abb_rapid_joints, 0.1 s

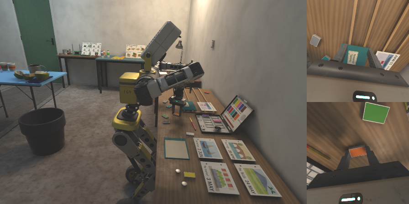R joints 113 -17 -116 103 -72 55 45, 254 114 18, 0 0 -100, -89 45 0, 46. L joints 81 89 -77 117 92 -93 -60, 337 402 97, 1 0 -100, 100 4 1, 60. Torso joints 312. Base. Camera 164 -1102 596, -7 92 -38, 100 9 4
T_ROB_R: MoveAbsJ [113.4,-16.9,-116.2,102.6,-71.6,54.5,45.0], vmax, fine, tool0;
T_ROB_R: g_MoveTo 45.7;
T_ROB_L: MoveAbsJ [81.0,89.3,-76.9,117.4,91.6,-93.4,-59.8], vmax, fine, tool0;
T_ROB_L: g_MoveTo 59.6;
Set_torso [312.0];
Set_base [0.0,0.0,0.0];

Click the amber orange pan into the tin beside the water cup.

T_ROB_R: MoveAbsJ [114.8,-15.7,-114.1,103.2,-70.1,56.3,43.8], vmax, fine, tool0;
T_ROB_R: g_MoveTo 35.7;
